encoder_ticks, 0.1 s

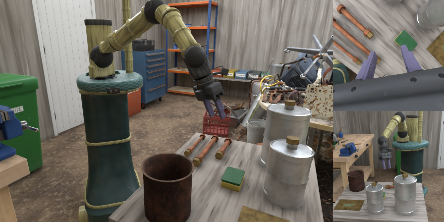R joints -45 55 -27 79 -123 -45 -110, 594 379 227, 11 37 -92, 97 17 19, 51. Torso joints 690. Camera 1297 -24 500, -91 27 -31, 29 96 0
1536,2672,1746,2950,645,1539,793,51,690

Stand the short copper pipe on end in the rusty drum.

1602,2758,1806,2823,610,1402,704,51,690
